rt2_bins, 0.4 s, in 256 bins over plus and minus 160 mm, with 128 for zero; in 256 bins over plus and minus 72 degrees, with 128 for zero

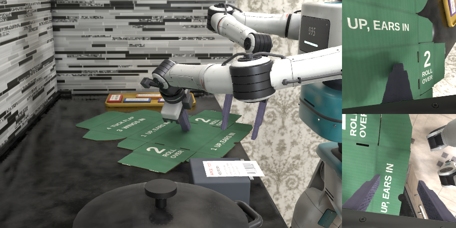R 311 -73 899, 14 -8 -99, -86 49 -16, 85. L 466 -142 888, -24 -61 -76, -30 -70 65, 0. Base. Camera 539 1078 1291, -2 -96 -28, -100 2 0

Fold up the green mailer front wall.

0 138 122 116 128 128 128 86 115 127 125 128 128 128 255 128 128 128
